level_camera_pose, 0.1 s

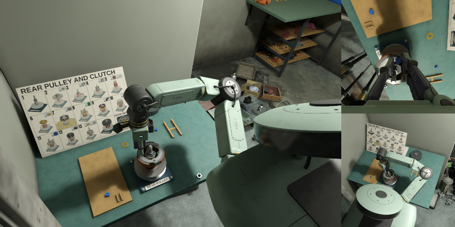R -65 701 508, 0 100 0, -20 0 98, 21. Base. Camera 1699, 5 71 71, 100 -7 0
R484675377500600500480500598021 B500500500

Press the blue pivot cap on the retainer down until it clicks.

R484674377500600500480500598028
